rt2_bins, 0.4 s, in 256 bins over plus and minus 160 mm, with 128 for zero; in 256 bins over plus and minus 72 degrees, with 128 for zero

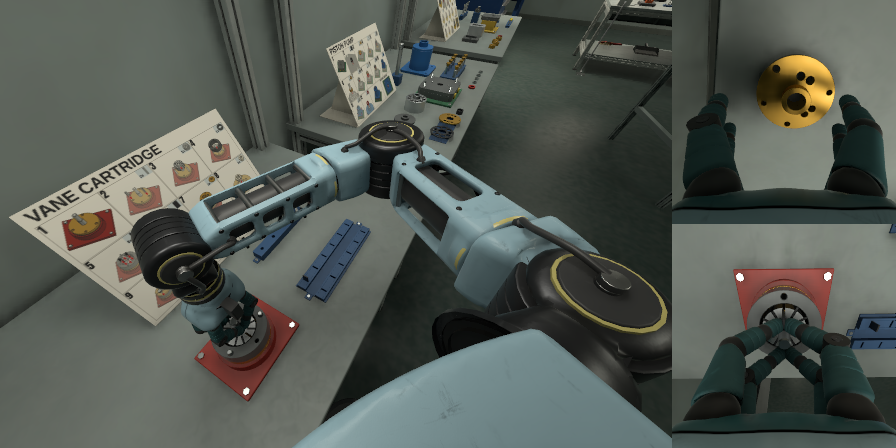R 355 4 114, 0 0 -100, 41 -91 0, 0, tips 18 -7 131, 19 7 131, -19 7 131, -19 -4 131. L 305 535 47, 0 0 -100, 70 -72 0, 112, tips 18 66 131, 19 -66 132, -19 -66 132, -19 66 131. Base. Camera 116 -43 571, 53 -38 -76, -58 -81 0

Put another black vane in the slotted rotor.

0 128 127 124 128 128 128 255 128 128 128 128 128 128 128 128 128 128 128 128 128 128 128 128 128 128 0 128 128 128 128 128 128 128 128 128 128 128 128 128 128 128
